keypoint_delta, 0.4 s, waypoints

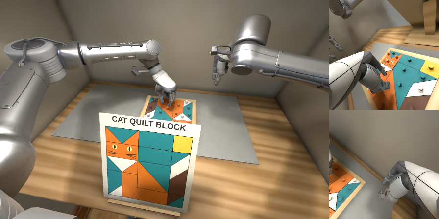R 218 323 500, 0 100 0, 5 0 100, 11, tips 15 32 134, 17 70 135, 6 47 80, -11 43 71. L 4 441 481, -1 100 0, -82 -1 57, 11, tips 15 -32 134, 17 -70 136, 7 -47 78, -11 -44 71. Base. Camera 543, 0 71 70, 100 0 0

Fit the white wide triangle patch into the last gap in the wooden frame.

R500500500501500504500500495t500500500i500500500m500500500r500501500 L405473543491500481511499518t500500500i500500500m499500503r500500500 B500500500
